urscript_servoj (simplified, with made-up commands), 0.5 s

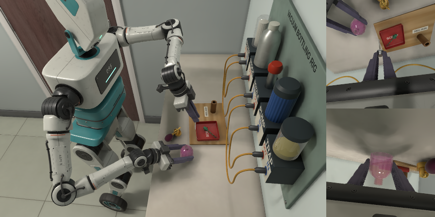R joints 14 46 -44 115 -151 29 -165, 504 -97 30, 67 57 -47, -65 76 0, 60. L joints 101 8 -94 88 79 -87 86, 526 -15 199, 38 5 -92, -10 100 1, 13. Torso joints 379. Base. Camera 641 -683 1012, -25 62 -74, 95 29 -8
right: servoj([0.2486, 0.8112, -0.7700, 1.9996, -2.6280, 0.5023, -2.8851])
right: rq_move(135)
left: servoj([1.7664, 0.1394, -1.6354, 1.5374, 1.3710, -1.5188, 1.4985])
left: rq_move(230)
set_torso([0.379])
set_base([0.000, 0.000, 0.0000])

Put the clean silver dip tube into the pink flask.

right: servoj([0.2487, 0.8116, -0.7707, 1.9985, -2.6265, 0.5003, -2.8855])
right: rq_move(164)
left: servoj([1.7411, -0.0976, -1.6517, 1.3714, 1.3584, -1.5026, 1.5537])
left: rq_move(241)
set_base([0.000, 0.000, 0.0002])
